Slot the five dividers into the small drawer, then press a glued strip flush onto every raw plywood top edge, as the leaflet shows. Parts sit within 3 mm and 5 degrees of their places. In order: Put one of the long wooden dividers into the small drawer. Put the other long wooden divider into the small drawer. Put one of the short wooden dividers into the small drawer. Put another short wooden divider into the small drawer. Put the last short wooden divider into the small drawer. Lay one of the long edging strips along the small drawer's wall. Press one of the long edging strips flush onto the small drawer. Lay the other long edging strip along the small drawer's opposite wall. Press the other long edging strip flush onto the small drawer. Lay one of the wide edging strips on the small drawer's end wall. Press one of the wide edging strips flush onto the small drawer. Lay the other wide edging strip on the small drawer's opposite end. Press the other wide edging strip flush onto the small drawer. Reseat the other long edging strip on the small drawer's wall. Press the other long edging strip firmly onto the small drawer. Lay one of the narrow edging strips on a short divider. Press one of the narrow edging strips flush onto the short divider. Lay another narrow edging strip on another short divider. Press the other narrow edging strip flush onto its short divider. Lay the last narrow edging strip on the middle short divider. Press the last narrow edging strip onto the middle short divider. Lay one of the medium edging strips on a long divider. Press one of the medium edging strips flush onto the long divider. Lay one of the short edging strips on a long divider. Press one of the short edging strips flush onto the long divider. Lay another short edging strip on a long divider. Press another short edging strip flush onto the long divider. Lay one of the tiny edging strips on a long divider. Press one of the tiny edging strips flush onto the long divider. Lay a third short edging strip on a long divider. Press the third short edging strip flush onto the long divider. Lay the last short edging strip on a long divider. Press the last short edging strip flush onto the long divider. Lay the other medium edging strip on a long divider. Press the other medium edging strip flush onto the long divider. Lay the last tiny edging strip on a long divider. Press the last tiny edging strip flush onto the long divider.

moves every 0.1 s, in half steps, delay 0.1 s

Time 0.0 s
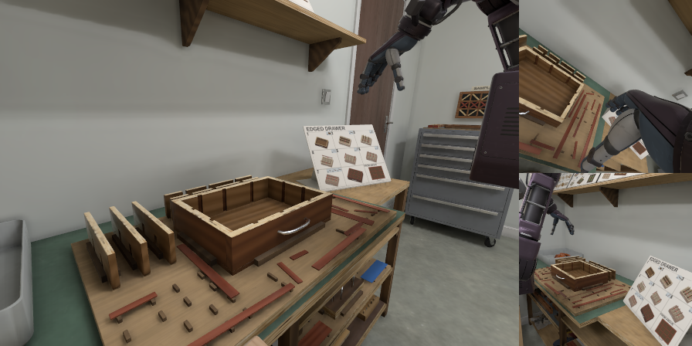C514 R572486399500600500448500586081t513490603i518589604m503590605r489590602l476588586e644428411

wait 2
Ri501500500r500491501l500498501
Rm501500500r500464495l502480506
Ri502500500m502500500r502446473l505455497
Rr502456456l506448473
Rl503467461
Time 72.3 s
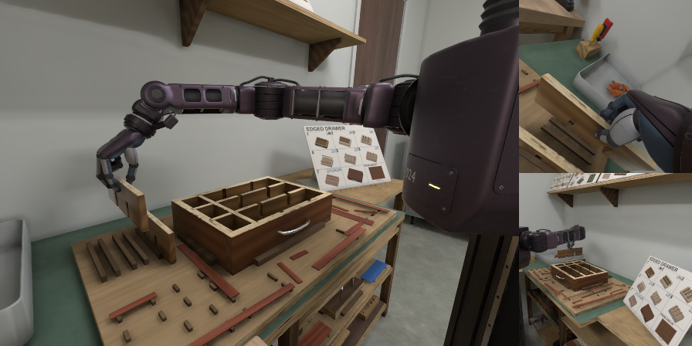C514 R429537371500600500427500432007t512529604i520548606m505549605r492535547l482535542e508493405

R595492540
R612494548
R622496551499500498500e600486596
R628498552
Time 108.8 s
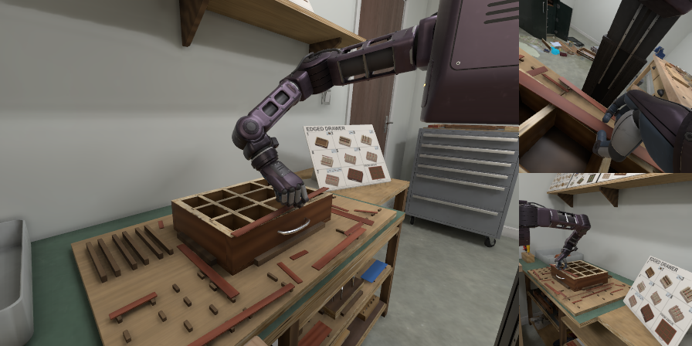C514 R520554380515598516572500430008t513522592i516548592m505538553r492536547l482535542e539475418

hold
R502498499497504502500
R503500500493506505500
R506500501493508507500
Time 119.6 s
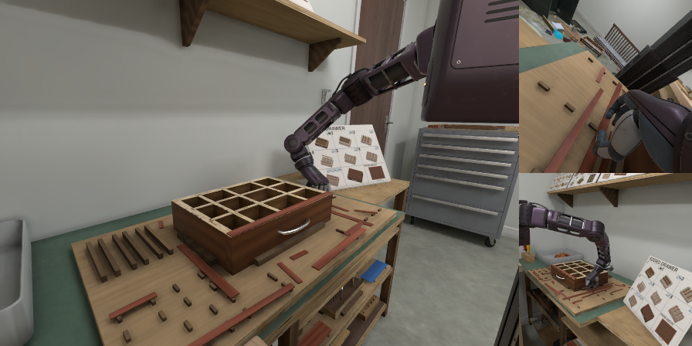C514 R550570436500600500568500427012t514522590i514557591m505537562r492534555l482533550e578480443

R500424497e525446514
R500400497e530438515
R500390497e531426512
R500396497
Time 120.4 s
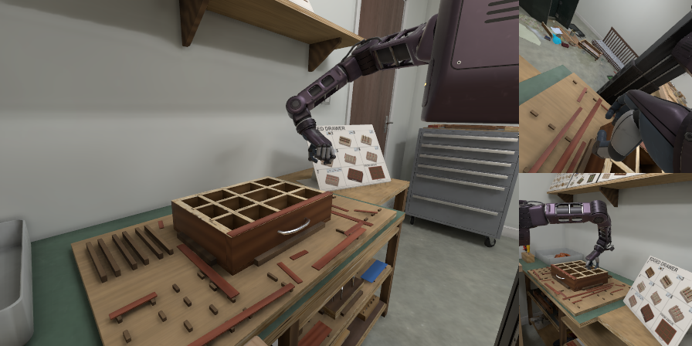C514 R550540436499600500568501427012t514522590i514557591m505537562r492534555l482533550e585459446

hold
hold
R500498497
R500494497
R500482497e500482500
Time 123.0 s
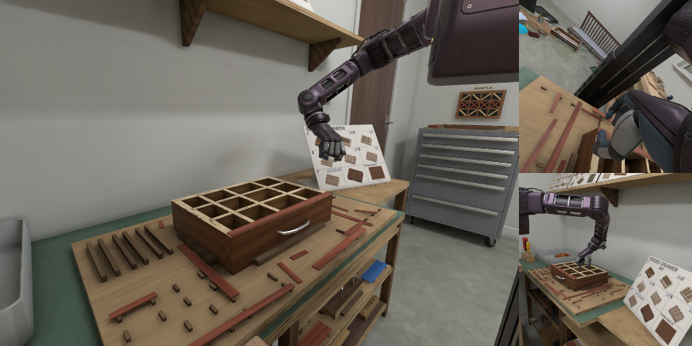C514 R556538420499600495542496409012t514522590i514557591m505537562r492534555l482533550e598459447

R538528433495564493500e596552486
R540516442497568492500e599536481
R542504453496570491500e600522475
R543494464496568488500e598508472
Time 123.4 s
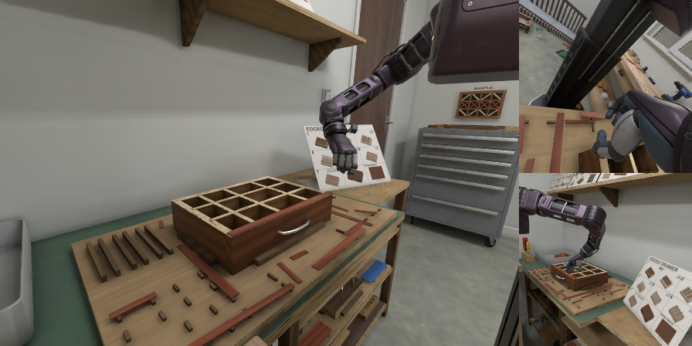C514 R563543408501600492498492400012t514522590i514557591m505537562r492534555l482533550e618467443

R540486474500566486500e591490472
R538480481501564484500e581478472
R535476487500558486500e569464476
R530472491501550487500e555458478
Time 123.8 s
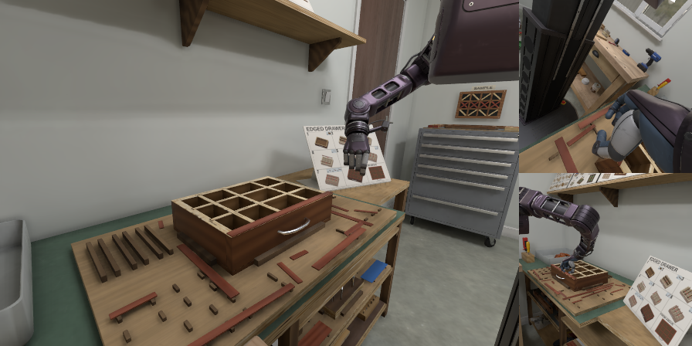C514 R571541403506599490459493409012t514522590i514557591m505537562r492534555l482533550e631465439

R524472493502542489500
R520474493501534492500
R514476495500526493500
R509482496499518496500
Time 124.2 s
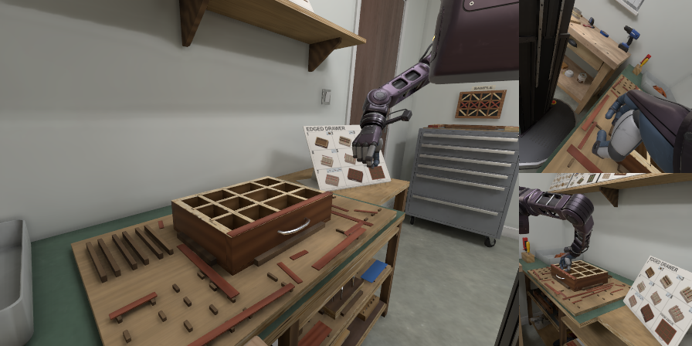C514 R577535402510599488433498426012t514522590i514557591m505537562r492534555l482533550e640457435

R504488495499512496500
R502494496
hold
hold
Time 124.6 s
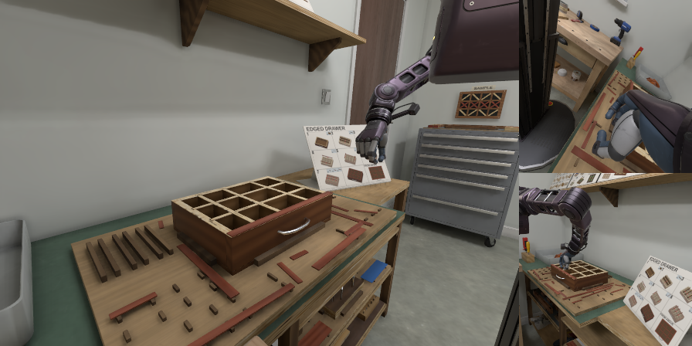C514 R578532401512598487426500433012t514522590i514557591m505537562r492534555l482533550e642453434

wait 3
R496500498
hold
hold
R497504500t500498500i500502500
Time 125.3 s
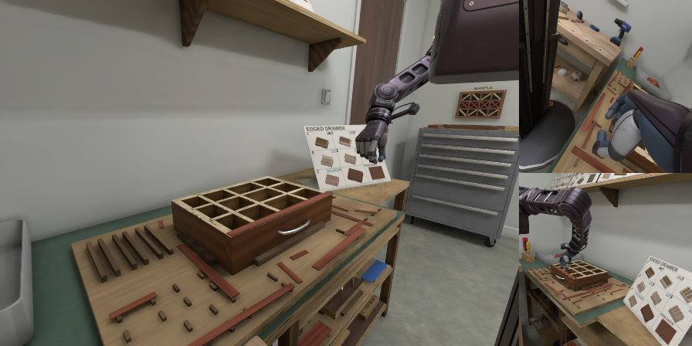C514 R578532401512598487426500433012t514522590i514557591m505537562r492534555l482533550e642453434

R497518500t500496500i500503500
R499536498
R499562498
R499584498
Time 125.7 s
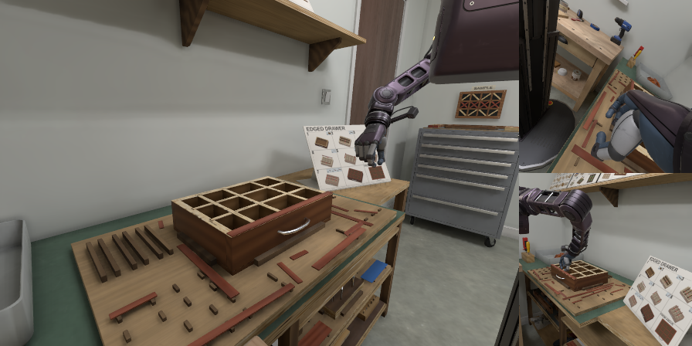C514 R578537402512598487426500433017t514519590i514560591m505537562r492534555l482533550e640457435

R499604498503500500500
R499612498
R499606498
R499592498
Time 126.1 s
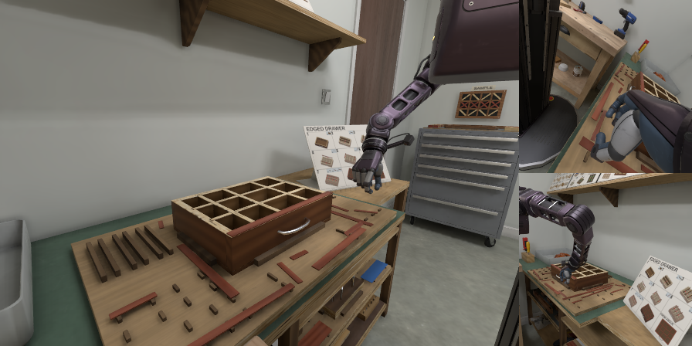C514 R578555402512599487426500433018t514518590i514560591m505537562r492534555l482533550e635468436

R499566498
R499544498
R497522500
hold
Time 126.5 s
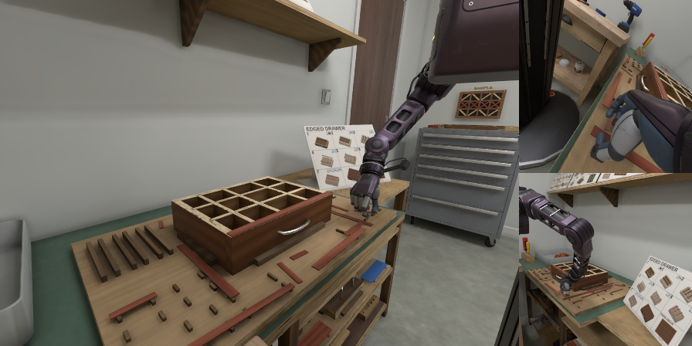C514 R578570402512599487426500433018t514518590i514560591m505537562r492534555l482533550e631478435

hold
hold
R499498498
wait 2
R499508498
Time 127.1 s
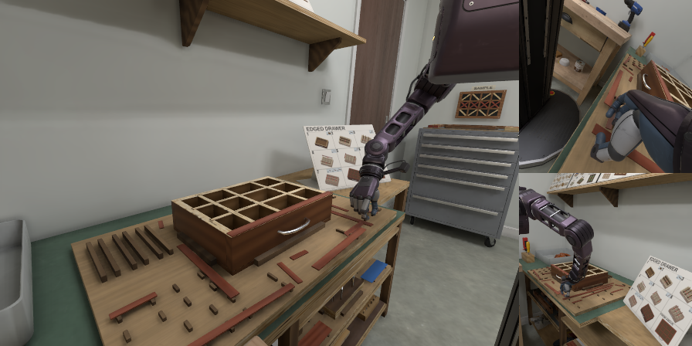C514 R578571402511599488426500433018t514518590i514560591m505537562r492534555l482533550e631479434

R500518500
R500524500499500498500
R499522498
R498516497
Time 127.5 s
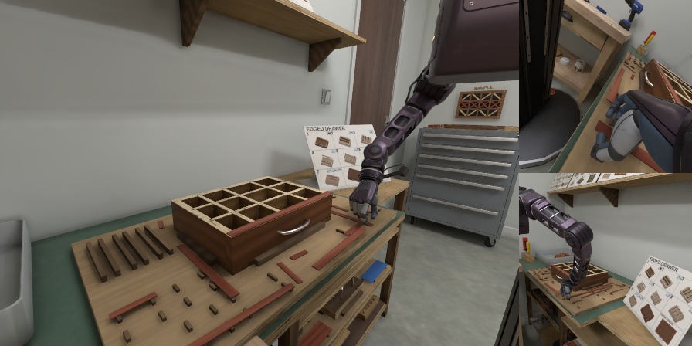C514 R578575402512598487426500433018t514518590i514560591m505537562r492534555l482533550e630481434

R499510498
hold
hold
hold
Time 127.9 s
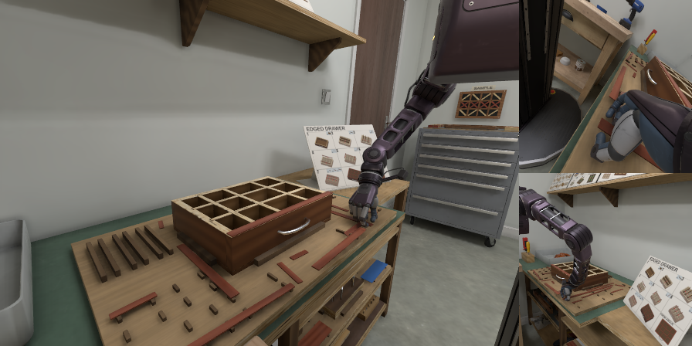C514 R578577402512598487426500433018t514518590i514560591m505537562r492534555l482533550e629483433

Rt500505500i500495500
hold
Ri500495500
Ri500495500
Rt500502500i500495500
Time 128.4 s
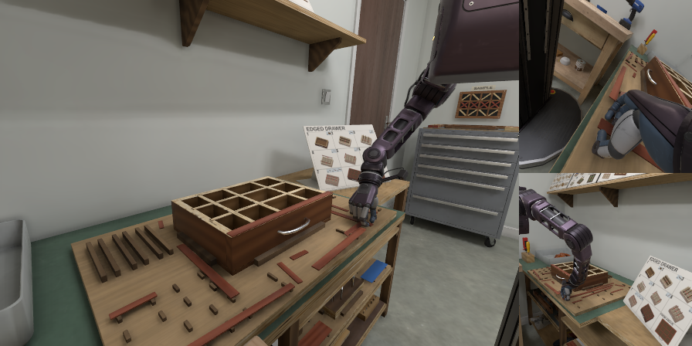C514 R578577402512598487426500433010t514523590i515554591m505537562r492534555l482533550e629483433

Rt500498500i501495500
Rt500496500i501495500
Ri501495500
Rt500503500i500498499m500500499
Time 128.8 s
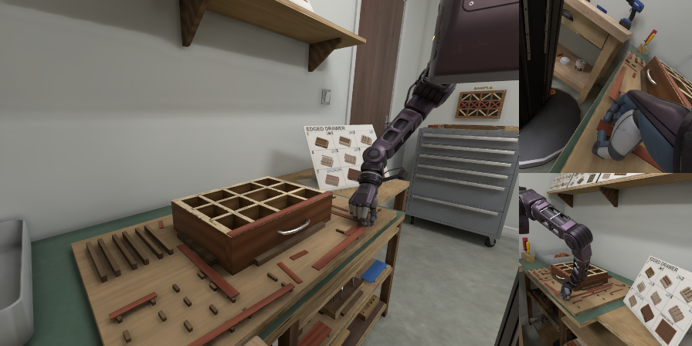C514 R578577402512598487426500433010t514521590i515550592m505537562r492534555l482533550e629483433

Rt500506499i500497498m500500497r500500498l500500498
hold
Rt501506498i501495497m500500497r500500497l501500498
R499496498m500500497l501500498
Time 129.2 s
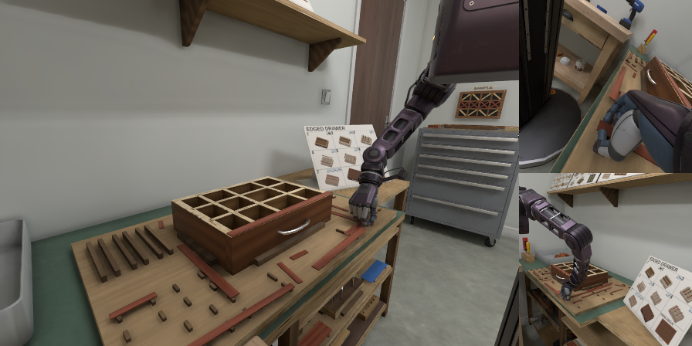C514 R578577402512598487426500433007t514524590i515550592m505537560r492534554l482533548e629483433

R499490498r500500498
R502486496m500500497r500500498l500500498
R509486491
R517490486m500500498r500500498l500500498
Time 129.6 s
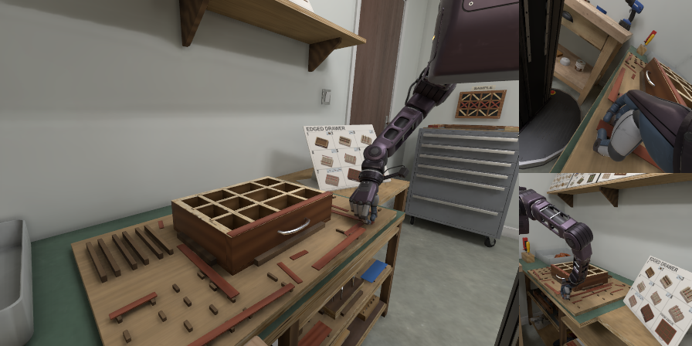C514 R578575401512598487426500433007t514524591i515550592m505537556r492534551l482533546e630482434

R526494481500498500500m500500498r500500498
R529498479
R529500479500496500500m500500498r500501498l500501498
R528500478
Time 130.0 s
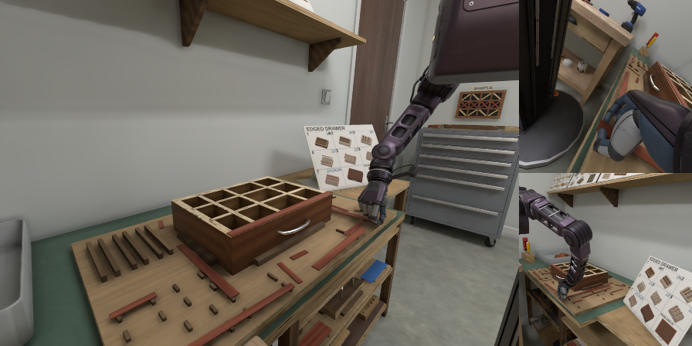C514 R585574398512598488427500432007t514524591i515550592m505537554r492534549l482533544e633479433

R528500478
R528500478500498500500
R529500479m500501499r499501499l500501500
R531498478500496500500
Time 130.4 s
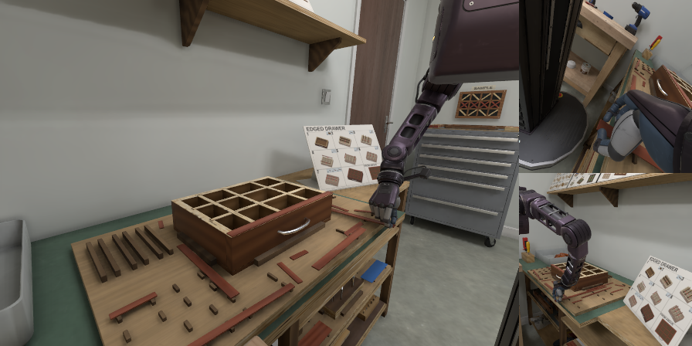C514 R590574394512598488428500431007t514524591i515550592m505537553r492535548l482534543e635478433

R528498478
R527500479
R523502481500498500500
R517502486t500502499i500497499
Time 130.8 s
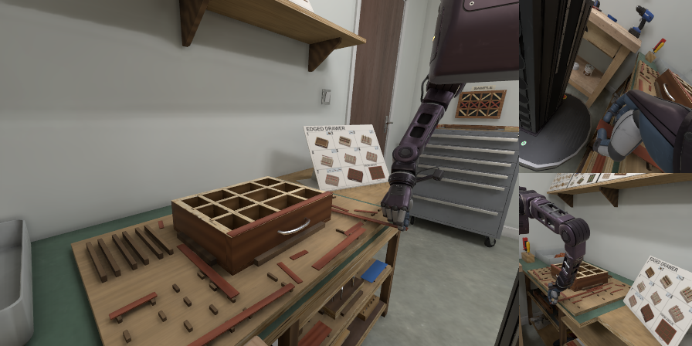C514 R596574390512599488429500430007t514524591i515550592m505538552r491536547l482535543e637477432

Rt501500500i500499500
Rt500498500i500502500
Rt500495501i500505499
Rt499492500i499510500m500499502r500500501l500500501
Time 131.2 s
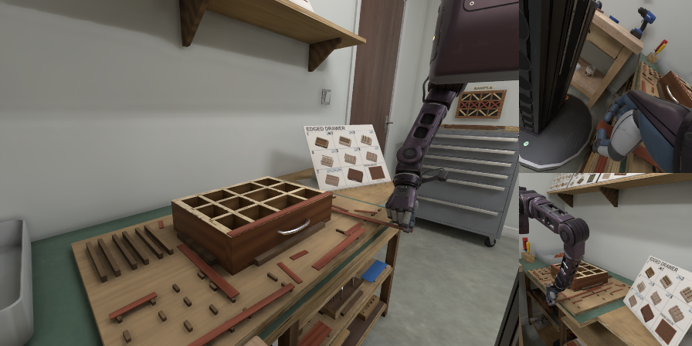C514 R597574389512599488430500429009t515523591i515551592m505538552r491536547l482535543e638477431

Rt499495500i499508500m500499505r500499504l500500503
Rt499499499r500499503l500499503
Rt500501499m500500505r500499505l501498505
Rm500500505r500499504l501498503
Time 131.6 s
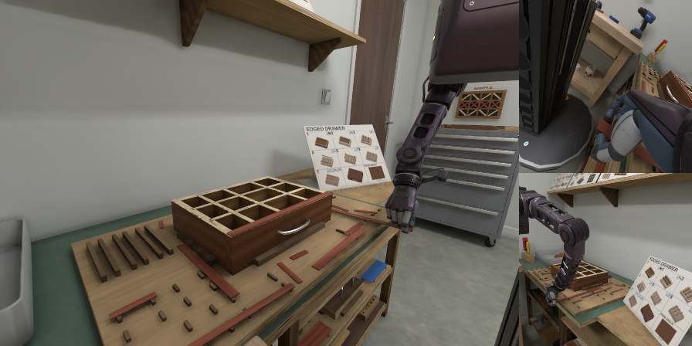C514 R597574389512599488430500429018t514518591i514560592m505537557r491535551l481534546e638477431

R499498498m500500505r500499504
R499492498r500500502l500500501
R499484498l500500502
R498480497r500500501
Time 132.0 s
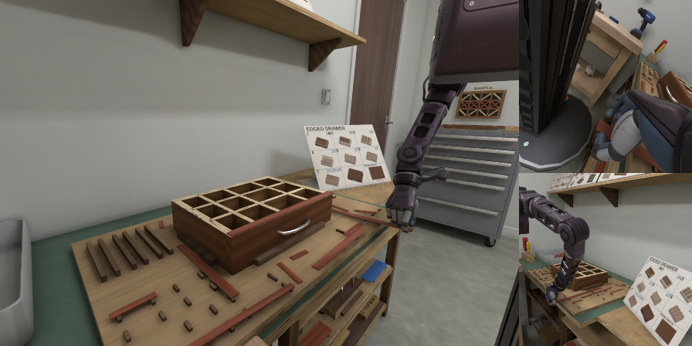C514 R597573389512599488430500429018t514518590i514560592m505537562r491534555l482533549e638475432

R499480498
R497484500
hold
hold
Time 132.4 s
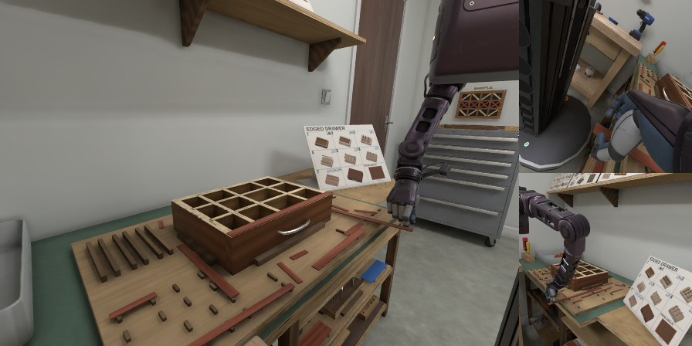C514 R597570389512599488430500429018t514518590i514560592m505537562r491534556l482533550e639473432

hold
R484498512
R467496526e484500509
R445496547500498500500
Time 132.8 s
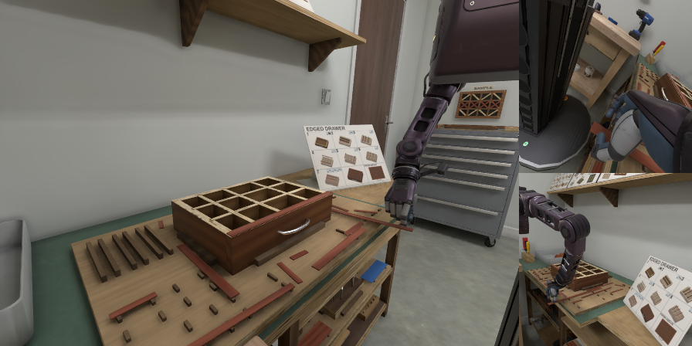C514 R595570391512599488430500429018t514518590i514560592m505537562r491534556l482533550e638473433

R426498562
R412500577500498500500
R409500582500498500500
R412498580
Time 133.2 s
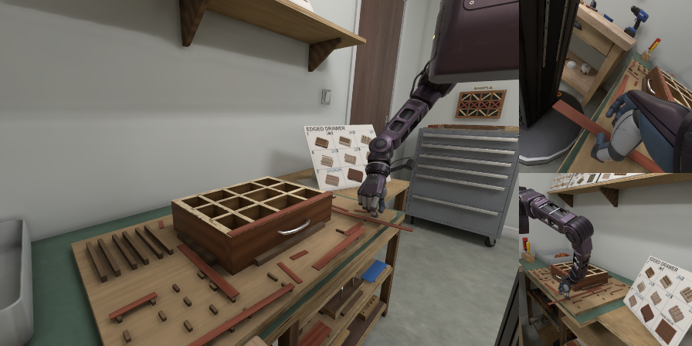C514 R581570404512599488431500428018t514518590i514560592m505537562r491534556l482533550e633476435

R421498568500498500500
R441500552
R462500532
R482500516
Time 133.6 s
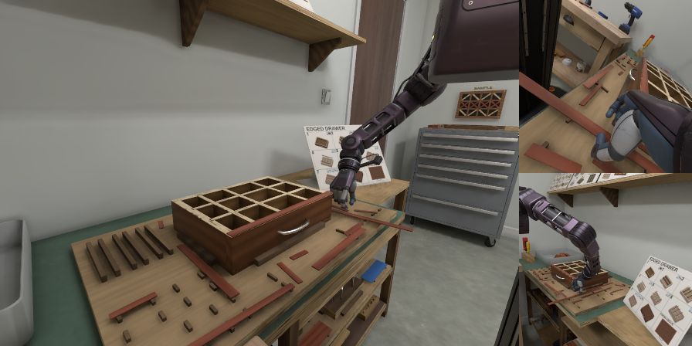C514 R567569417512598487432499427018t514518590i514560592m505537562r491534556l482533550e624481436

hold
hold
R499498498
hold
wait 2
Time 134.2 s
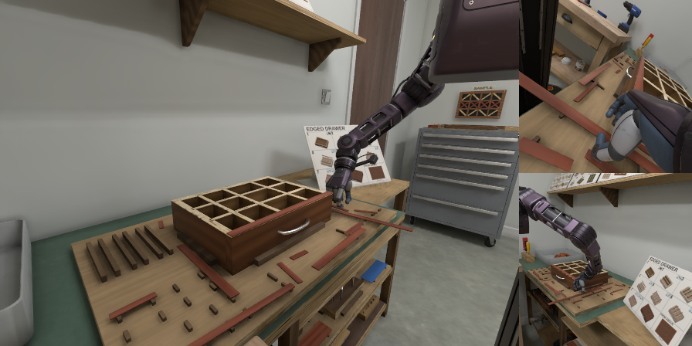C514 R566569418512599488432500427018t514518590i514560592m505537562r491534556l482533550e622482436

hold
hold
R502500499
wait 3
R509500489502498499500
R520500481
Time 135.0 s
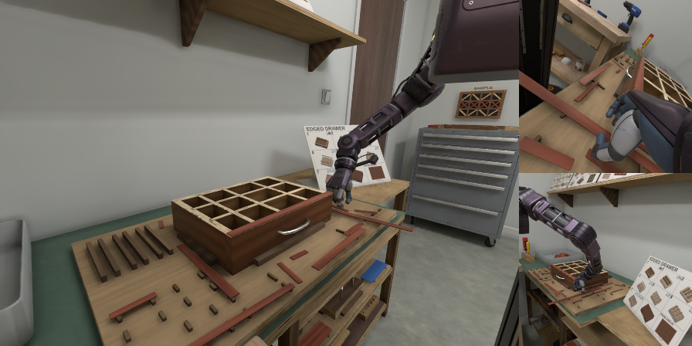C514 R566569418512599488432500427018t514518590i514560592m505537562r491534556l482533550e623482436

R524500475500498500500
R522500479
R512500486
hold
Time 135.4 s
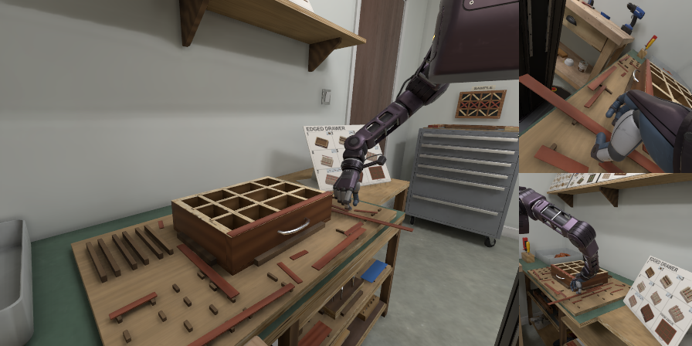C514 R571570414513599488432500426018t514518590i514560592m505537562r491534556l482533550e626481436

hold
R499500498
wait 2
R497510500
R494520499
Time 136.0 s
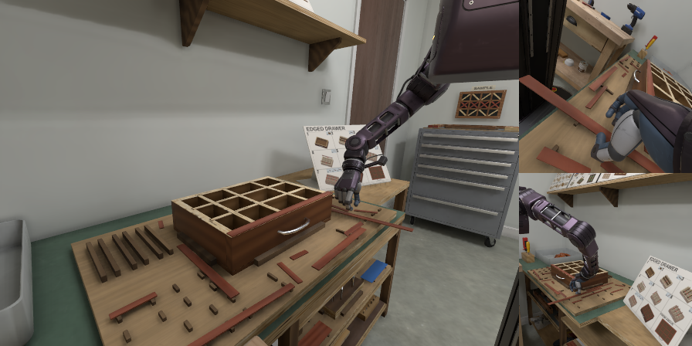C514 R571570414513599488432500426018t514518590i514560592m505537562r491534556l482533550e626481436

R494524499
R497522500
R499516498
R499508498
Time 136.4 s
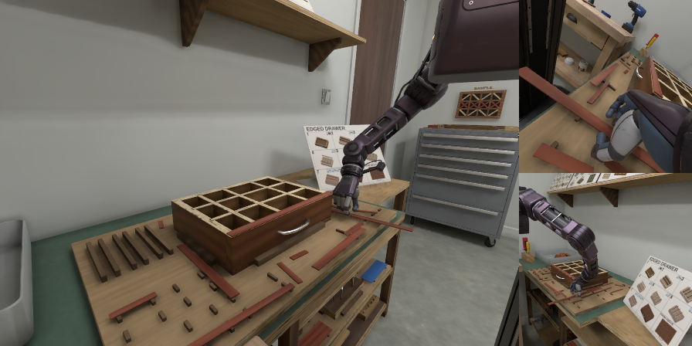C514 R570575414513598488433500426018t514518590i514560592m505537562r491534556l482533550e624485435

hold
hold
R499500498t500505500i500495500
hold
Ri501495500
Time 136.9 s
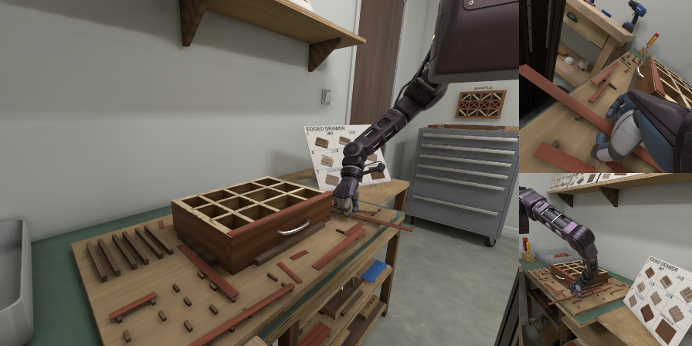C514 R570575414513599488432500426016t514519590i514559592m505537562r491534556l482533550e624485435

Rt501502500i501495500
Ri501495500
Rt500502500i500495500
Rt500503500i500495500
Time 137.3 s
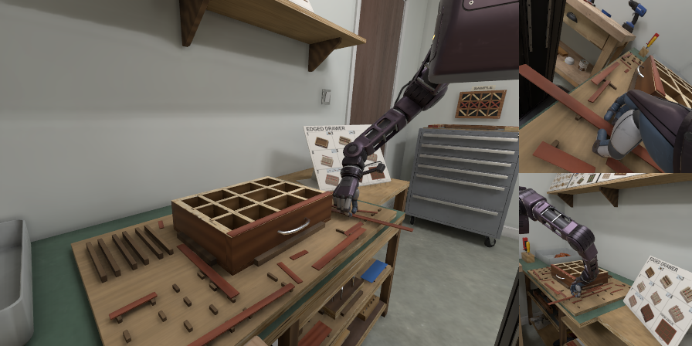C514 R570575414513599488432500426009t515524590i515553592m505537562r491534556l482533550e624485435

Rt500504500i500495500
Rt500501499i500497498l500500499
Rt500504498i501495497m500500497r500500498l500500498
R499500498t500505497i501495496l501500498
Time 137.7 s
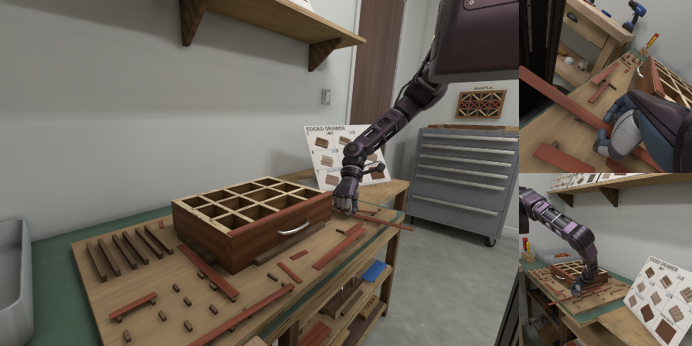C514 R570575414513599488432500426007t514524591i515550592m505537562r491534556l482533550e624485435

R499488498t500506497i501494497r500500497l501501498e499488508
R499474498m500500497l501501498
R499460498r500500498
R500454497t501506498m500500497r500500498l500500498
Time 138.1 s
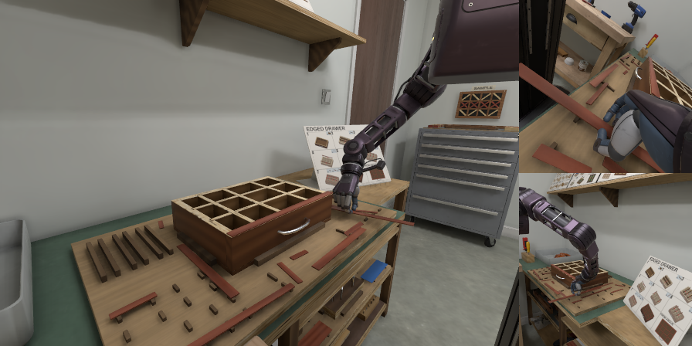C514 R570571414513599488433500426007t514525591i515551592m505537558r491534552l482534547e625481436

R499454498
R499460498m500500498r500500498l500500498
R499474498
Rm500500498r500501498l500501498
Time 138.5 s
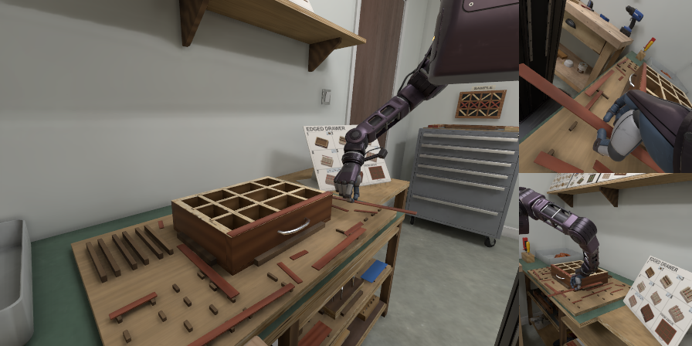C514 R570563414513599489432500426007t515524591i515550592m505537556r492534550l482534545e627477437

hold
hold
Rt500506497m500501498r500501498l500501499
hold
hold
